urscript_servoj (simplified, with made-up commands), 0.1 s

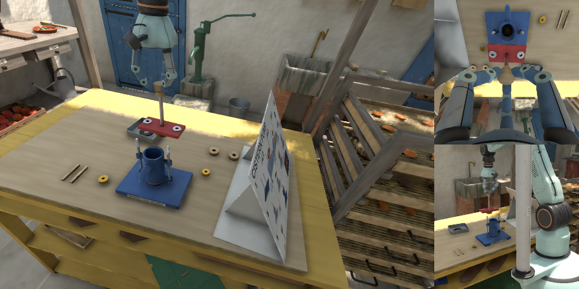R joints -2 22 83 0 70 -58, 528 14 330, 0 0 -100, 50 86 0, 23, tips 0 -19 145, 15 9 145, -18 11 146. Torso joints 314. Base. Camera 85 -206 547, 77 10 -63, 21 -97 11
servoj([-0.0299, 0.3764, 1.4525, -0.0074, 1.2300, -1.0094])
rq_move(214)
set_thumb([0.000, -0.019, 0.145])
set_index([0.015, 0.009, 0.145])
set_middle([-0.018, 0.011, 0.146])
set_torso([0.314])
set_base([0.000, 0.000, 0.0000])

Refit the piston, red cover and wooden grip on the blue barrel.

servoj([-0.0324, 0.3111, 1.5113, 0.0020, 1.2400, -1.0159])
rq_move(220)
set_thumb([0.000, 0.011, 0.127])
set_index([-0.019, -0.011, 0.116])
set_middle([0.018, -0.011, 0.116])
set_base([0.000, 0.000, -0.0003])
